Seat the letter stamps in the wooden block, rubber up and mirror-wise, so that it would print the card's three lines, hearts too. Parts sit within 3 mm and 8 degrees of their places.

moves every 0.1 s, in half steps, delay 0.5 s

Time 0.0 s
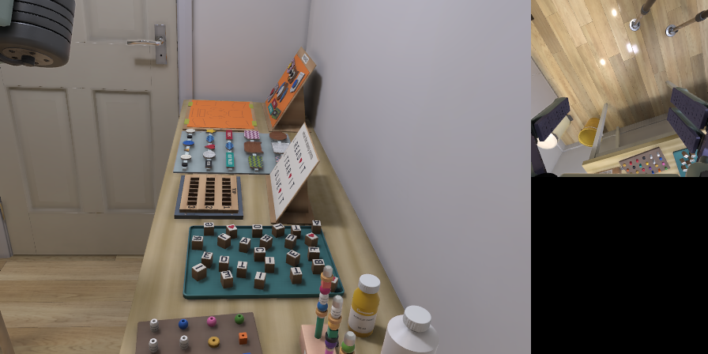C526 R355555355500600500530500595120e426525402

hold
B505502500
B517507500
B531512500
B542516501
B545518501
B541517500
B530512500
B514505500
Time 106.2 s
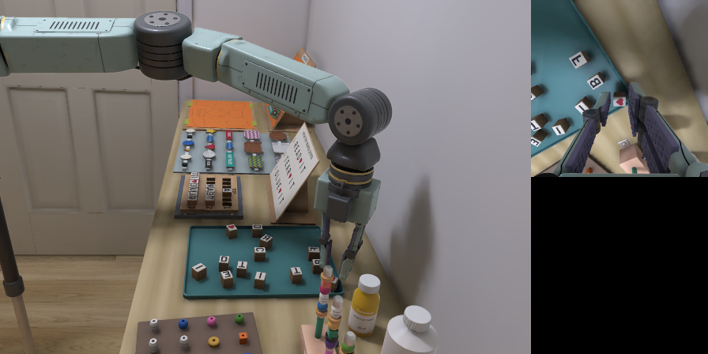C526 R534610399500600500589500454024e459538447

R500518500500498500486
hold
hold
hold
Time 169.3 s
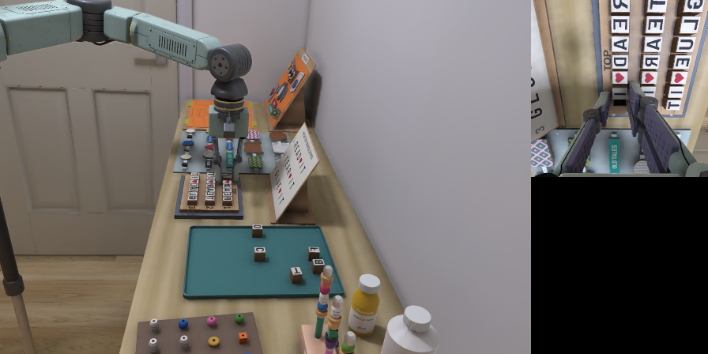C526 R484613481500600500400500492024e403539519

hold
hold
R500512500
R500536500
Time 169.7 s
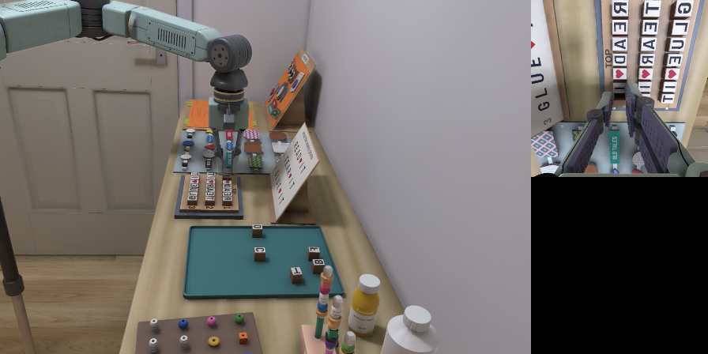C526 R484608481500600500400500492014e402537519

R500538500
R498528499
hold
hold
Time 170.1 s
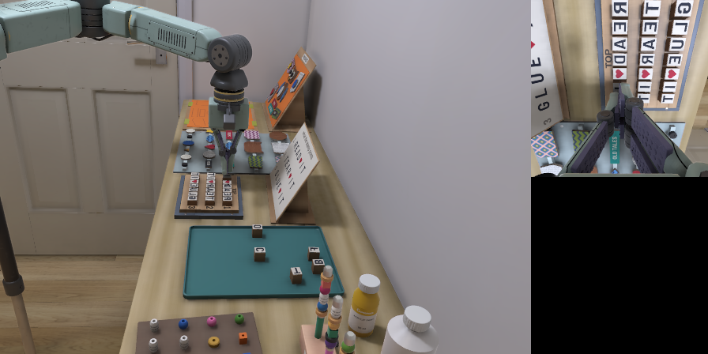C526 R484608481500600500400500492000e402537519

R498506499
R500492496501498503518
R507486483502490501500
R516482465502478501500
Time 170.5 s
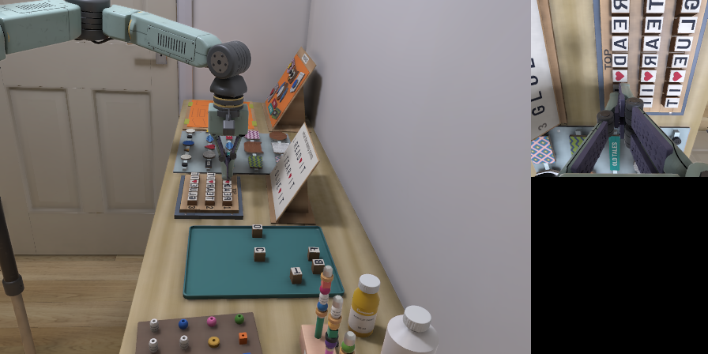C526 R484611481501600500400501492000e403539519

R528484438500464500500
R540486415500450500500e565498466
R544488406500444500500e574502457
R546490398500440500500
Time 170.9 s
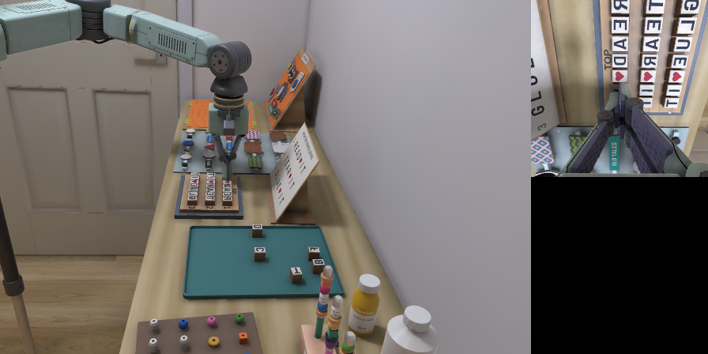C526 R484611481500600499400500491000e403538519

R547494396500438500500
R547498396500438500500
R546500398501438498500
R546500398499440497500
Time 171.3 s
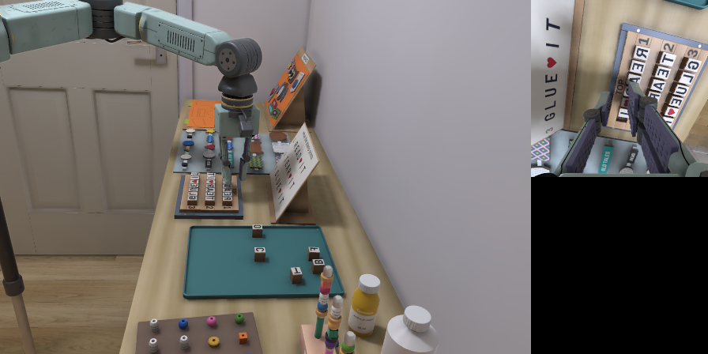C526 R490607468500600500406500466024e413537514

R547502396499438497500
R545504400500438500500
R546508398500440500500
R544510401499442497500
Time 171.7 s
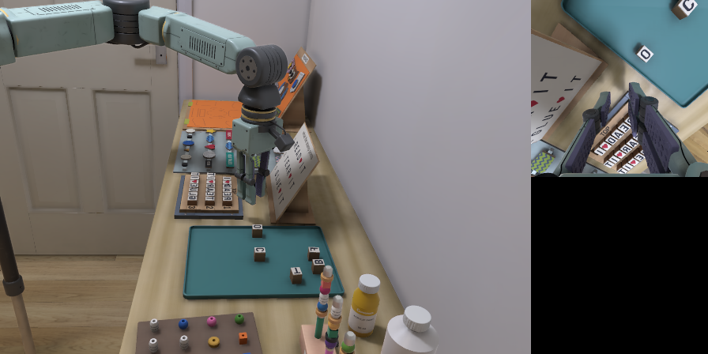C526 R501606446499600500431499427024e430536501

R538512414499448497500
R531514431501456498500
R521512455501470498500
R512508477498484499500
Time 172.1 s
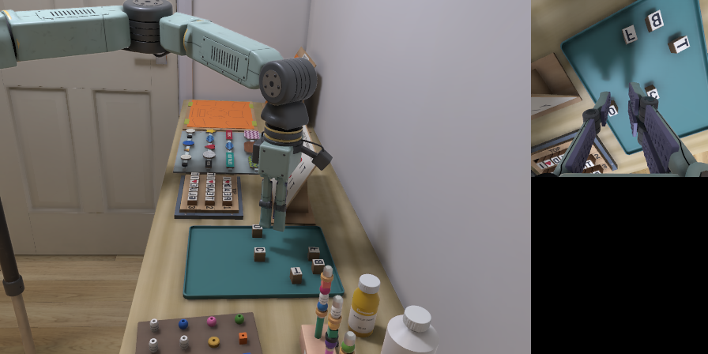C526 R511606423499600500471500404024e445537483

R506504492498494499500
hold
hold
hold
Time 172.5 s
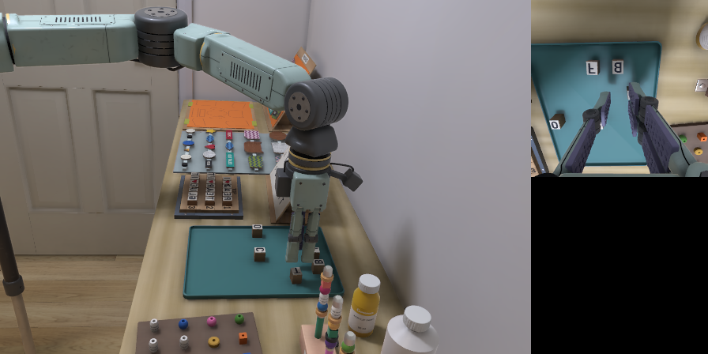C526 R520609404499600501511501401024e454539465

R500512500
R500524500
R500526500
R500518500500500500486
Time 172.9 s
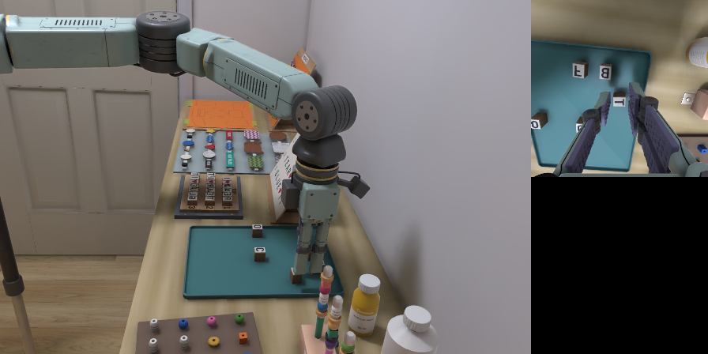C526 R522610401500600500518500402024e456540461

R500508500
hold
hold
hold
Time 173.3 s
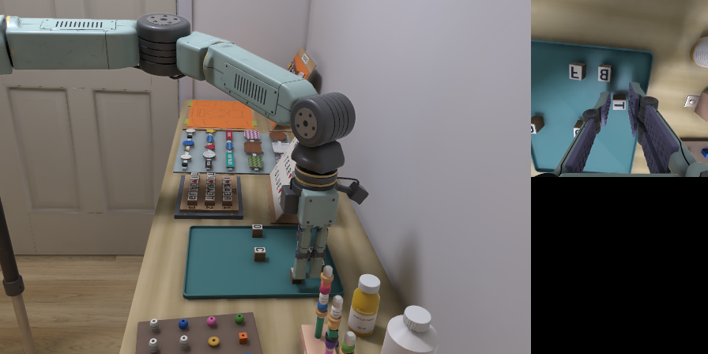C526 R522612401500600500518500402024e456541461

hold
R500498500
R500488500
R500478500
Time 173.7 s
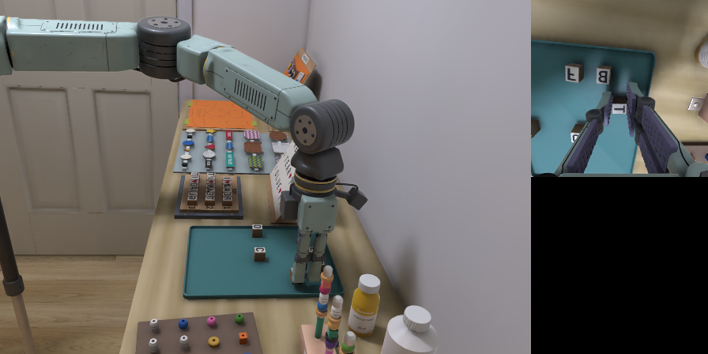C526 R522615401500600500518500402018e456542461

R500470500
R498470504
R493478519500492500500
R485484537500480500500
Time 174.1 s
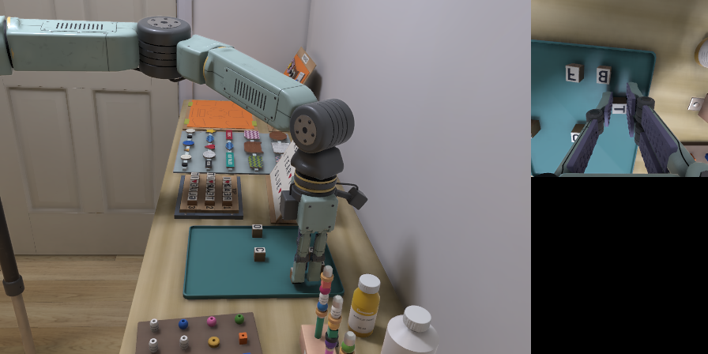C526 R522615401500600500518500402018e456542461

R472484567500466500500
R460484590499456502500
R456486603499450502500e450492596
R453490608499446502500
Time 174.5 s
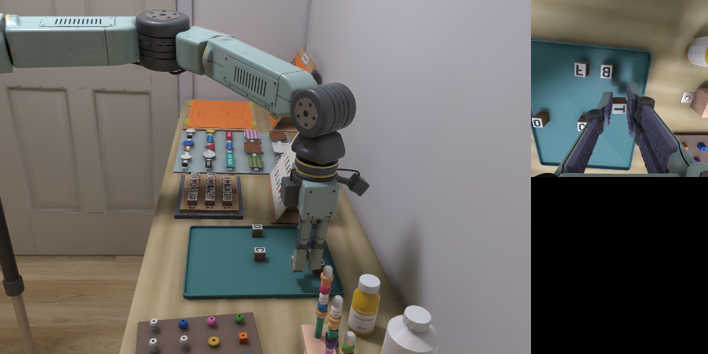C526 R521608401500600500518500402018e455539462

R454494607501446503500
R452496610502446501500
R453498608502446501500
R454498611499444502500
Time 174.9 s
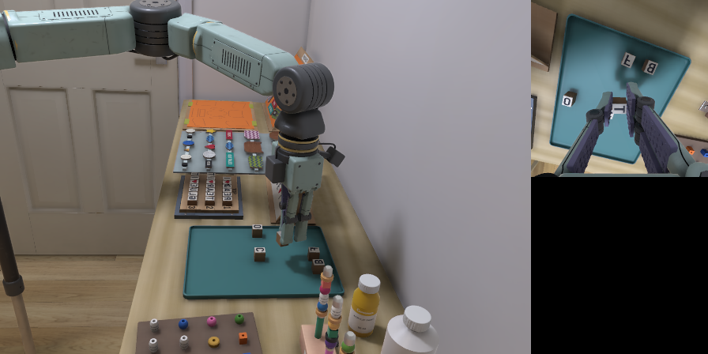C526 R514605417500600500545500410018e450536476

R454500611499446502500
R452504610501446503500
R451506608501448503500
R456508603500450500500
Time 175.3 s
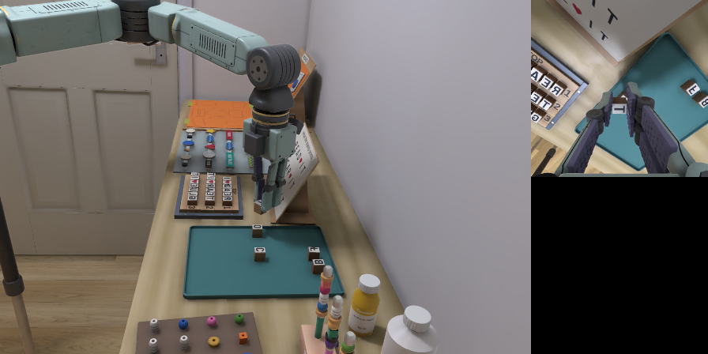C526 R504604441501600500576499435018e436533495

R462510591500454500500
R468512576502462501500
R479510550502476501500
R488508528500486500500
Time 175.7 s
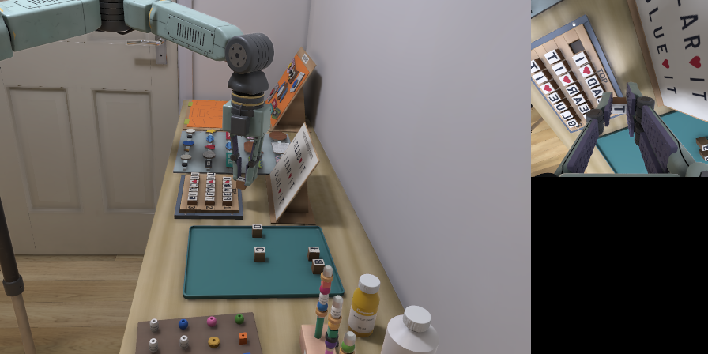C526 R493604465500600500596500473018e418531510

hold
R499502502
hold
hold
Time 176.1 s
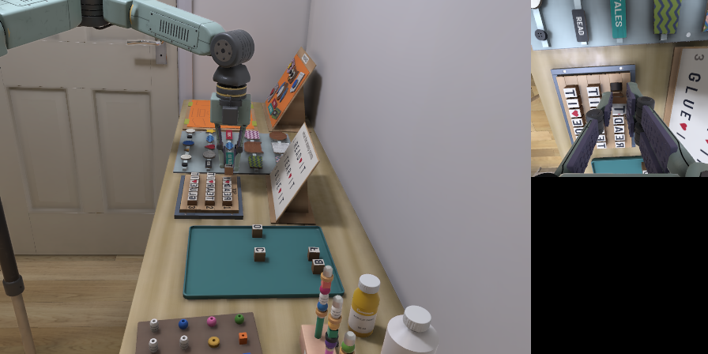C526 R485606484500600500600500504018e403530518

R502512501
R502524501
R502526501
R500518500
R500510500
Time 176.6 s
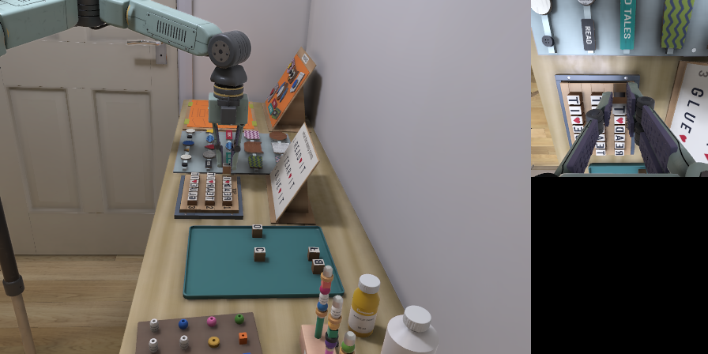C526 R484607486500600500600500508018e401531519

R500506500e499510502
hold
hold
hold
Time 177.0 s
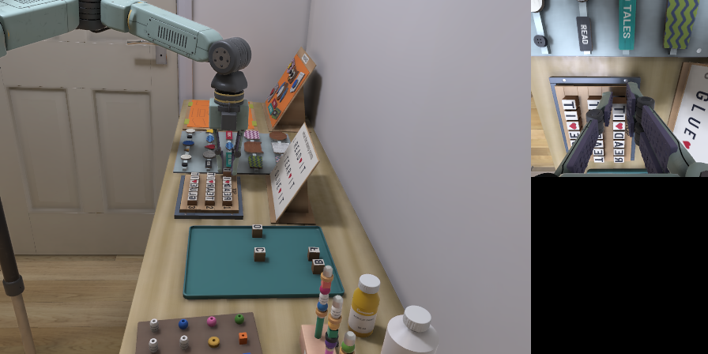C526 R484611486500600500600500508018e401533519

R500504500502500501510
R500504500502500501506
hold
hold
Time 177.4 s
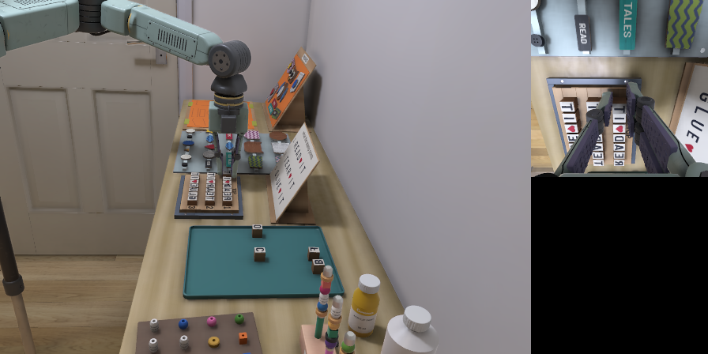C526 R484612486500600500600500508018e401534519

R500496500
R500484500
R500472500
R500478500
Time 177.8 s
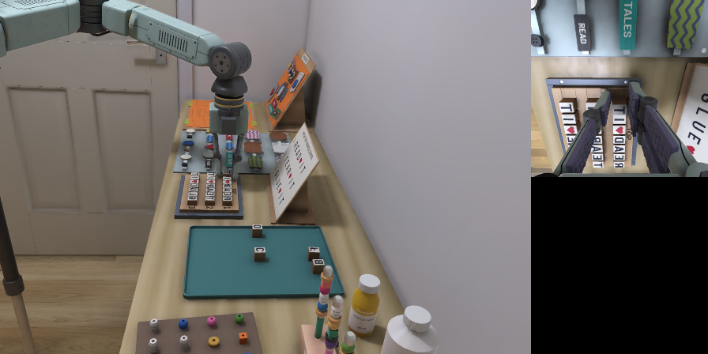C526 R484613486500600500600500508024e402534519

R500492500
hold
R500500500498500499476
hold
